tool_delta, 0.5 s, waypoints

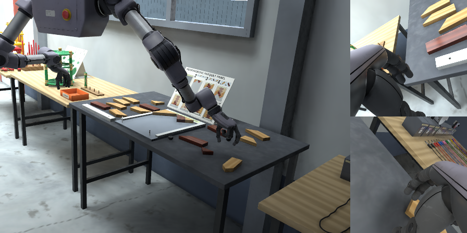R 275 536 1367, 7 100 -3, 90 -7 -43, 57, tips 15 11 124, 24 83 126, 5 83 126, -11 40 66, -27 38 60. L -635 468 1900, 0 100 0, -41 0 -91, 60, tips 15 -9 124, 24 -84 125, 5 -84 125, -14 -85 122, -36 -85 110. Base. Camera 613, 2 30 95, 100 -7 0

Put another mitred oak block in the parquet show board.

R499499501499500500499t500500500i500500500m500500500r500500500l500500500 L499501500500500500499t500499500i500500500m500500500r500500500l500500499 B507455424
